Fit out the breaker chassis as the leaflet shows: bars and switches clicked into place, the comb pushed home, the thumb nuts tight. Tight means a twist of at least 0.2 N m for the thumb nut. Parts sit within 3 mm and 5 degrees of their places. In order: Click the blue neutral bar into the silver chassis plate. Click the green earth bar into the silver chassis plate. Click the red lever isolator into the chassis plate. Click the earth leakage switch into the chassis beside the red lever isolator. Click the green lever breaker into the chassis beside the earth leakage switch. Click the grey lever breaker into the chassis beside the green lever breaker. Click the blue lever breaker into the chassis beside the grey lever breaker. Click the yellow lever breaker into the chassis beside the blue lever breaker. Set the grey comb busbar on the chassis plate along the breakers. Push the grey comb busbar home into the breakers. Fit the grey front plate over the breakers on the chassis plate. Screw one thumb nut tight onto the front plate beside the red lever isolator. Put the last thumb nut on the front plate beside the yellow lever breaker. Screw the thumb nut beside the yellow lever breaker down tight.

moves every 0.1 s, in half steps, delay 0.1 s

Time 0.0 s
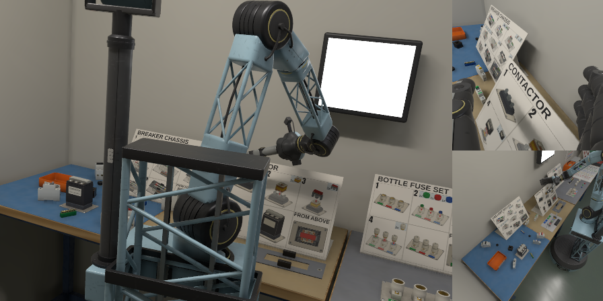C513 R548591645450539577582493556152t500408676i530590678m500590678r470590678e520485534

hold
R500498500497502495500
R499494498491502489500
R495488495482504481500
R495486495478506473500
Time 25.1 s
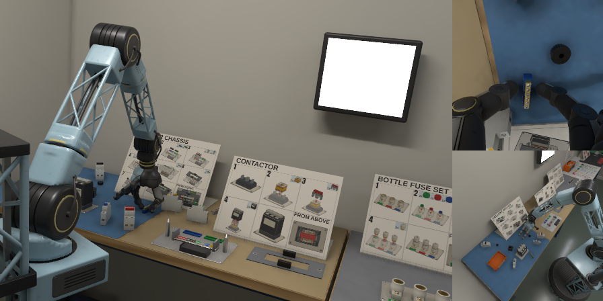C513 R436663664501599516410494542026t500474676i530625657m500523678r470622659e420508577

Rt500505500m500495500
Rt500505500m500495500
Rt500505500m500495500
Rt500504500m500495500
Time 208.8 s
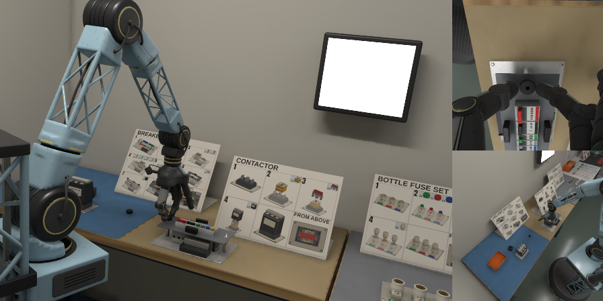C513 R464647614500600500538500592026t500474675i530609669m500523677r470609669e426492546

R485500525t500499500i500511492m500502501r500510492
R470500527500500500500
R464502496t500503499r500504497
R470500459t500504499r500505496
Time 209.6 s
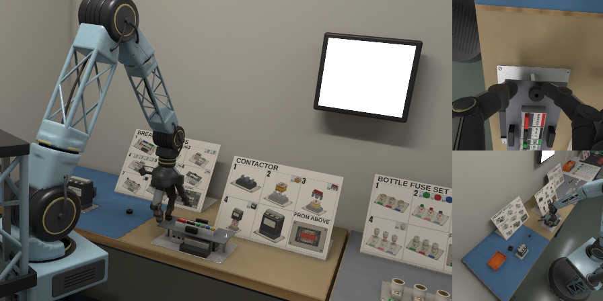C513 R461647611501600501536499593037t500473676i530623659m500533680r470622660e424491543

R550500505m500489497
R536500551m500489497
R502502561i500501499m500498500
R468502535r500505496
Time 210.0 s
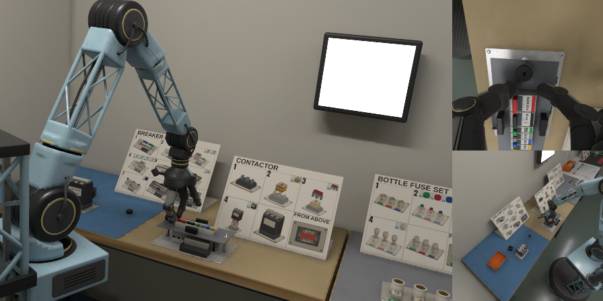C513 R470648615500600500537500593027t500473676i530624658m500523677r470621660e429493546

R447498521m500502501
R438500529t500505499r500503497
R446500500t500509498m500501500
R464500451t500511497
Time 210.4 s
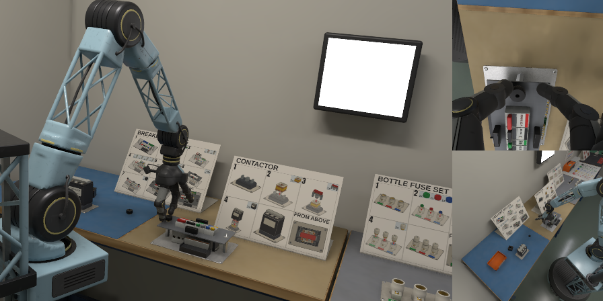C513 R460648619501600500536500593033t500468677i530624657m500524678r470625657e426493549

R498498437t500504499
R533500463t500501500
R553502479t500499501
R561502473
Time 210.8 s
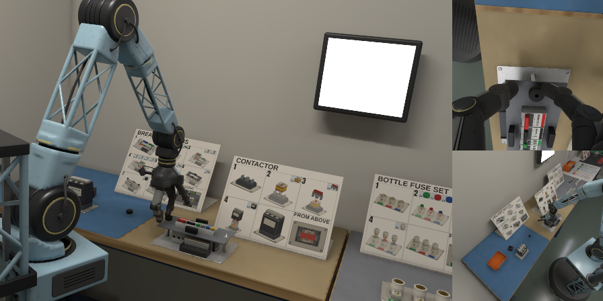C513 R461648611501600501536499593035t500474676i530624657m500532679r470625657e424491543

R551500503t500499500m500489498
R536500551m500489498
R502500561m500497500
R468500535m500501500
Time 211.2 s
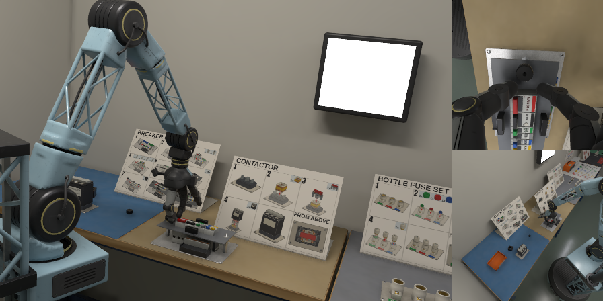C513 R470648615500600500537500593027t500473676i530624657m500523678r470625657e429493546

R447498521
R438500529t500505499
R448502500t500509498
R464500451t500510498
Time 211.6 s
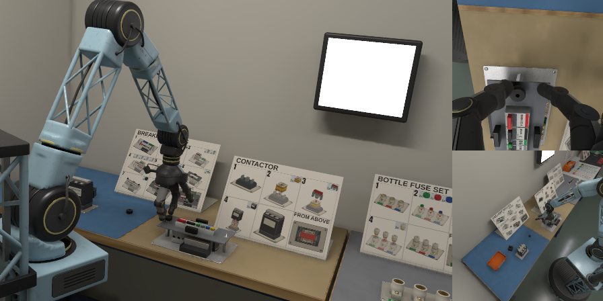C513 R460648619501600500536500593034t500468677i530624657m500525678r470625657e426493549

R498498437t500504499
R533498461t500501500
R553502479t500499500
R561504475m500493499
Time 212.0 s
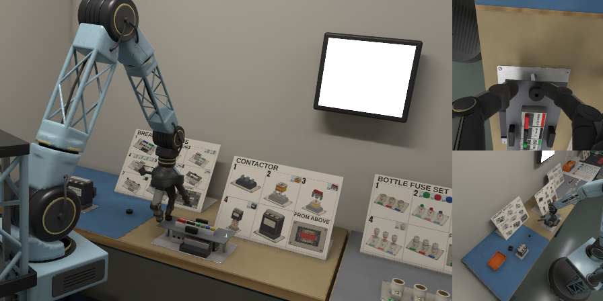C513 R461647611501600501536499593036t500474675i530624657m500533679r470625657e424491543

R548502505m500489498
R536500551m500489498
R503500559m500498499
R470500535m500501500
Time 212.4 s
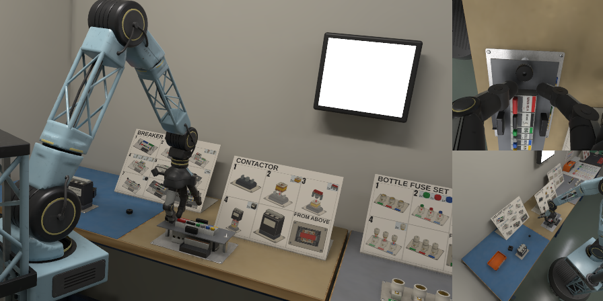C513 R470648615500600500537500593027t500473675i530625657m500523678r470625657e429493546

R447498521
R438502529
R446504500t500508499
R464502451t500509499
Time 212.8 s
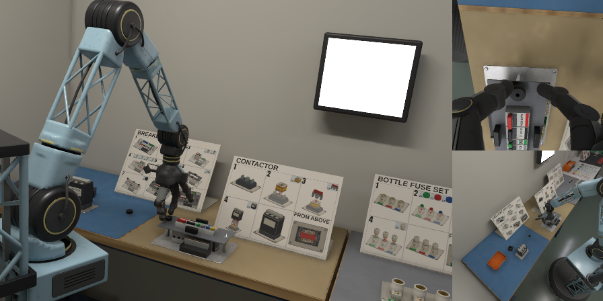C513 R460648619501600500536500593033t500468676i530625657m500524678r470625657e426493549

R498498437t500504499
R531498463t500501500
R536502489
Rt500499500m500494499
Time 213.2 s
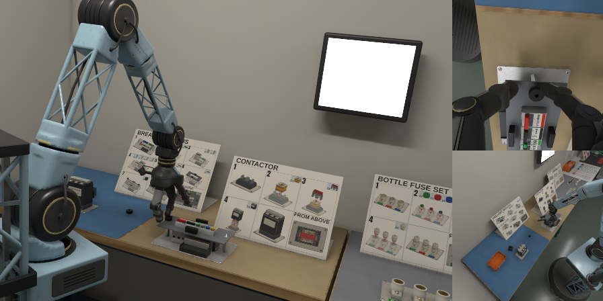C513 R460647611501600501536499593035t500474676i530625657m500532679r470625657e424491543

Rm500491499
Rm500488498
R502504494m500486497
R519502484m500484497
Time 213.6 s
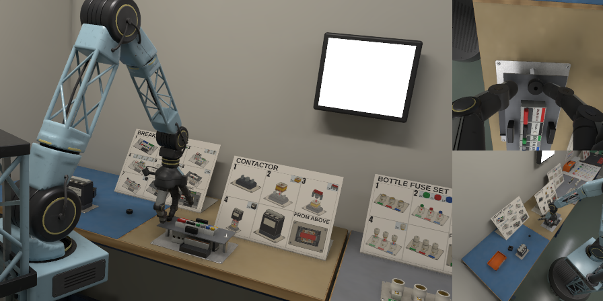C513 R462647611501600501537499593037t500473676i530625657m500534680r470625657e425491543

R535502478m500483496
R544504508m500481496
R537502547m500484496
R503502559m500499500
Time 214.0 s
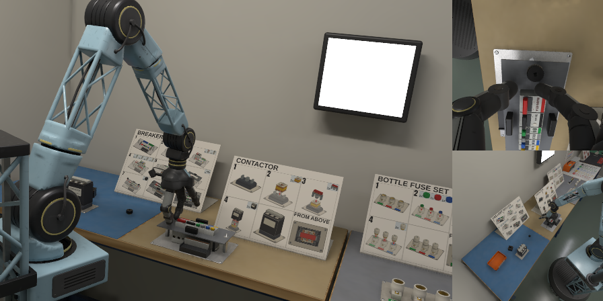C513 R469647611500600500537499593022t500473676i530625657m500518676r470625657e427492544

R467500537m500507502
R447498521m500509502
R438502529t500505499
R449504498t500509499
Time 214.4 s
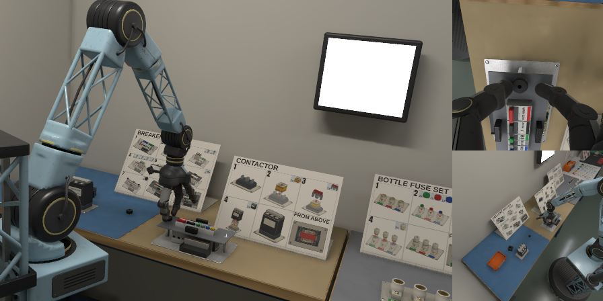C513 R463647618500600499536500593034t500466677i530625657m500523677r470625657e427493548

R464502451t500509498
R498498437t500504499
R533498461t500501500
R553502479t500499500
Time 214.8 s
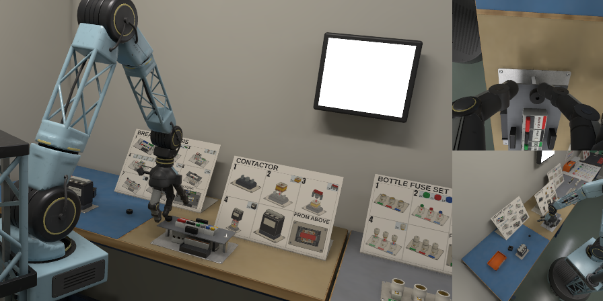C513 R458647611501600501536499593030t500474675i530625657m500527678r470625657e423491544

R561504473
R551504503m500491499
R536502549m500490498
R503502559m500497500
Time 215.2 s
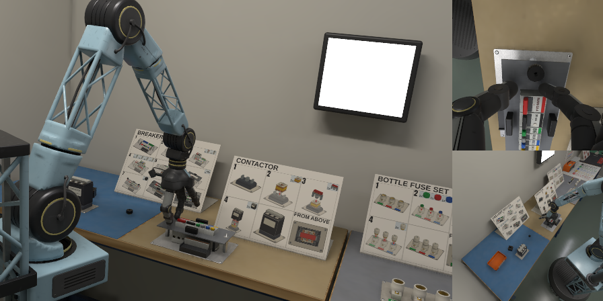C513 R468648609500600501537499593030t500473676i530625657m500527678r470625657e427492544

R470502535m500500501
R447498521m500502500
R438502529m500501500
R446504500t500508499
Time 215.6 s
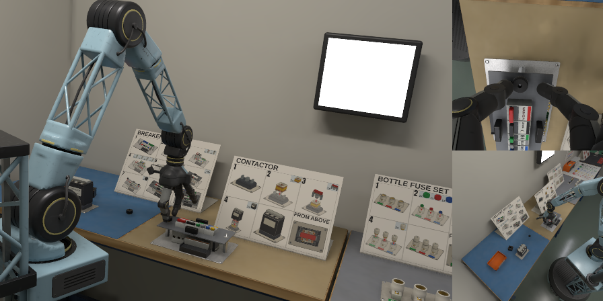C513 R463647617500600499536500593035t500466677i530625657m500525678r470625657e427493548

R464502451t500509499
R498498437t500504500
R533498461t500501500
R553502479t500499500
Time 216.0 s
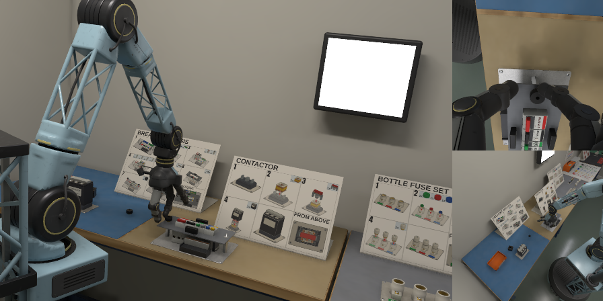C513 R458647611501600501536499593030t500474676i530625657m500528678r470625657e423491544

R561504473
R551504503m500489498
R536502551m500489498
R502500561m500497499
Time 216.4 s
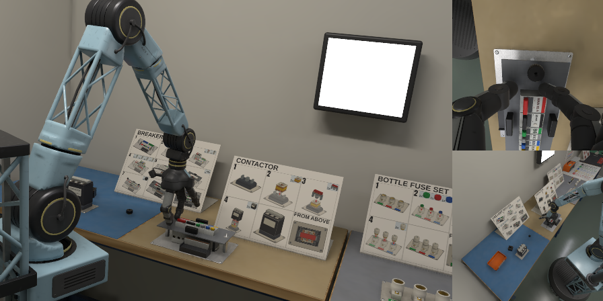C513 R468648609500600501537499593030t500473676i530625657m500527678r470625657e427492544

R470500535m500501500
R447498521
R438502529
R446504500t500508498
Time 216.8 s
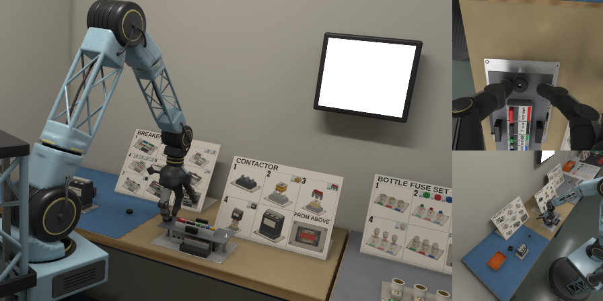C513 R463648618500600499536500593036t500465677i530625657m500524678r470625657e427493548

R464502451t500509498
R498498437t500504499
R533498461t500501500
R553502479
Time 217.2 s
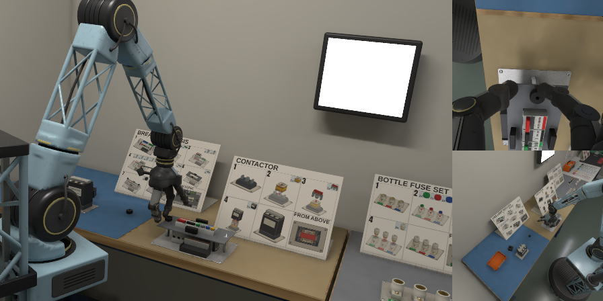C513 R458648611501600500536499593029t500474675i530625657m500525678r470625657e423491544

R561504473t500499500
R551502503m500490498
R536502551m500490498
R502502561m500497500
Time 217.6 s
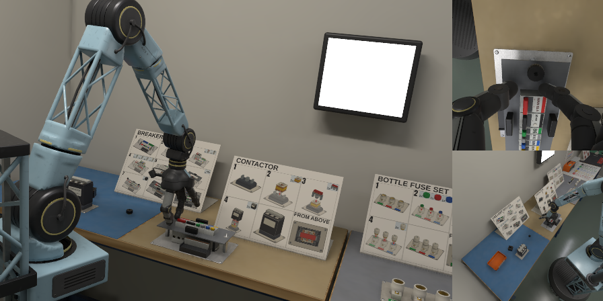C513 R469648611500600501537499593029t500473676i530625657m500526678r470625657e427492544

R468502535m500500501
R447496521t500501500
R440500529m500501500
R459504512t500508499
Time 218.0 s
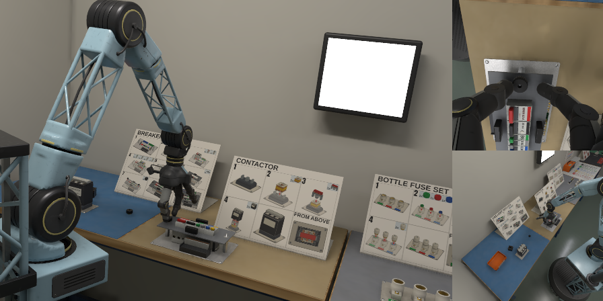C513 R463647618500600499536500593035t500466677i530625657m500525678r470625656e427493548

R485504477t500509499
R512500462t500504500
R528500474500498500500t500501500
R523502490499470502500t500499500
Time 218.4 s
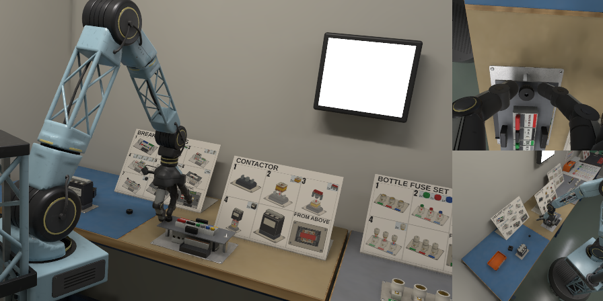C513 R461648615501600500537500593028t500474676i530625657m500525678r470625656e425492547

R509502496500438500500
R501500496500420500500
R500500500498416499500
R502500501498416499500
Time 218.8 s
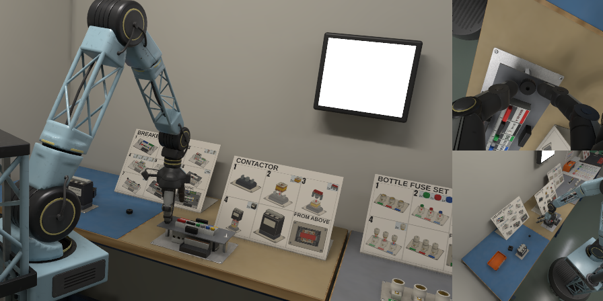C513 R464648614500600500494500600028t500473676i530625657m500525678r470625656e429492545

R500500500500420500500
R498506499500446500500
R500512500
R500510500500496500500
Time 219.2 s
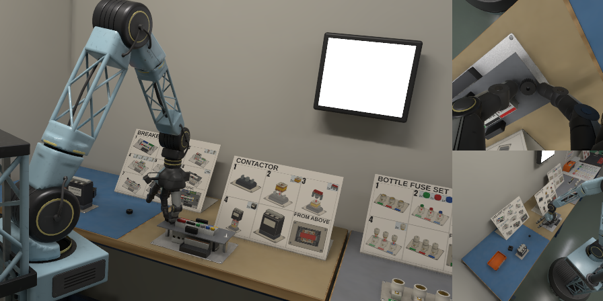C513 R464649614500600500449500586029t500473676i530625657m500525678r470625656e432493543

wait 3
R500502500t500502500m500497500
R500500500t500504500m500496500
R500498500m500496500
R500498500500506500500t500504500m500501500
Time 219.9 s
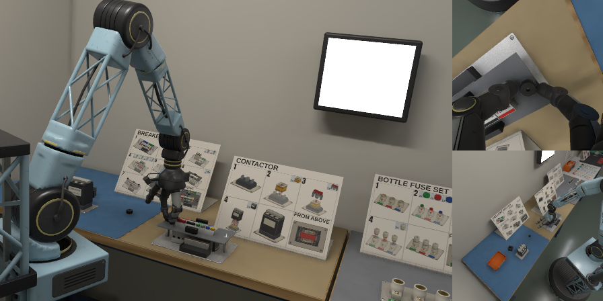C513 R464649614501600500449500586026t500474676i530625657m500523678r470625656e433493544

R500500500502534501500t500499500m500499500
R500500500502564501500t500512495i500497503m500479492r500496503
R500498500500580500500t500525489i500493506m500460480r500493506
R500500500500578500500t500534482i500493506m500450468r500493506
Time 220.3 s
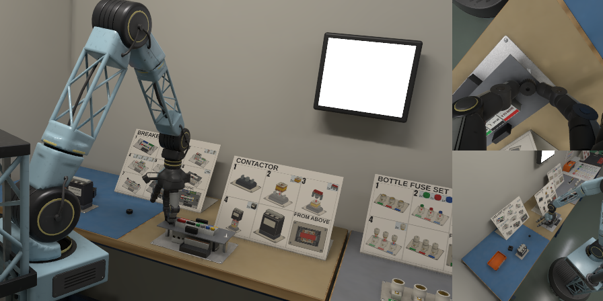C513 R464649614500600500470500595022t500477675i530624657m500522678r470624657e431493544

R500498500500550500500t500533483i500492506m500452470r500492506
R500498500500520500500t500534483i500492506m500452470r500492506
R500498500i500492506r500492506
Ri500492505r500492505
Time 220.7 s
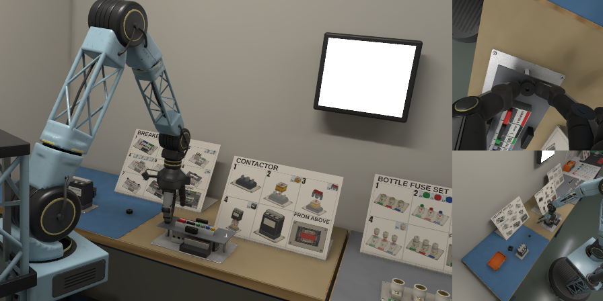C513 R464649614500600500506500600018t500478675i530615664m500519677r470615665e429493546

R500498500500504500500i500492505r500492505
R500498500500528500500i500492505r500492505
R500498500500556500500i500492505r500492505
R500498500500570500500i500492504r500492505
